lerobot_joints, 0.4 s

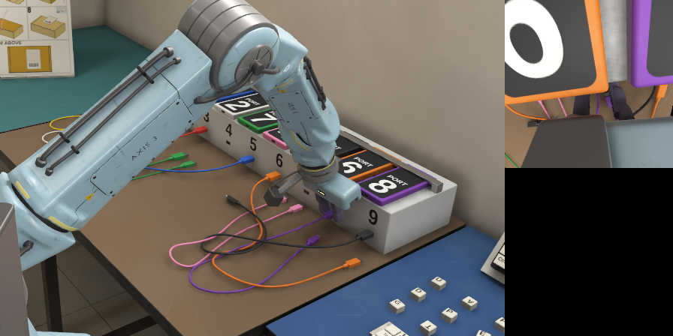R joints 63 47 25 92 -51 33 29, 483 -464 39, 22 -27 -94, -77 -63 0, 24. Torso joints 459. Base. Camera -579 -297 679, 88 -3 -47, 0 -100 6
{"j1.pos": 63.4, "j2.pos": 47.5, "j3.pos": 25.4, "j4.pos": 92.3, "j5.pos": -51.3, "j6.pos": 33.2, "j7.pos": 29.0, "grip.pos": 33, "t1.pos": 458.9, "forward.pos": 0.0, "left.pos": 0.0, "turn_left.pos": 0.0}

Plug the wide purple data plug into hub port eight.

{"j1.pos": 63.1, "j2.pos": 45.8, "j3.pos": 25.6, "j4.pos": 93.7, "j5.pos": -50.9, "j6.pos": 33.7, "j7.pos": 29.2, "grip.pos": 33, "t1.pos": 458.9, "forward.pos": 0.0, "left.pos": 0.0, "turn_left.pos": 0.0}
